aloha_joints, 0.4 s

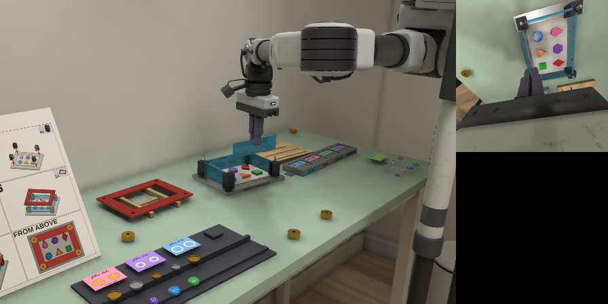R joints -90 95 96 129 90 82 61, 576 167 123, 0 0 -100, 99 -16 0, 3. Torso joints 690. Base. Camera -188 1127 499, 63 -71 -32, -74 -67 3
[-1.574, 1.655, 1.682, 2.244, 1.575, 1.432, 1.070, 0.03, 0.690, 0.000, 0.000, 0.000]

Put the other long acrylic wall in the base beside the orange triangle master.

[-1.585, 1.642, 1.718, 2.235, 1.608, 1.415, 1.088, 0.00, 0.690, 0.000, 0.000, 0.000]
